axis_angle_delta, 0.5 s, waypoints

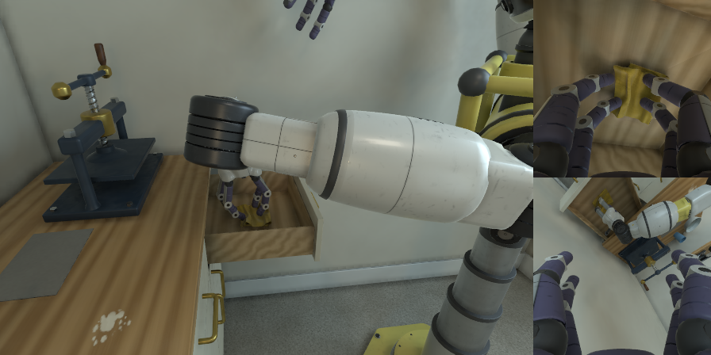R 653 87 1360, 39 42 -82, -20 91 36, 202, tips 29 -117 235, 29 116 235, -29 116 235, -29 -116 235. L 762 244 706, -2 -3 -100, -53 -85 4, 58, tips 29 55 234, 29 -29 234, -29 -12 235, -29 55 234. Camera 82 948 1350, 56 -69 -46, -78 -62 -1

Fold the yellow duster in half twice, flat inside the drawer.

right position: 0.1 -0.1 0.1; thumb: 0.0 0.0 0.0; index: 0.0 0.0 0.0; middle: 0.0 0.0 0.0; ring: 0.0 0.0 0.0
left position: 0.2 0.1 -0.4; rotation: -0.13 -0.59 -0.80 0.3; gripper: 6.3; thumb: 0.0 0.8 0.1; index: 0.0 0.0 0.0; middle: 0.0 0.0 0.0; ring: 0.0 0.5 0.1
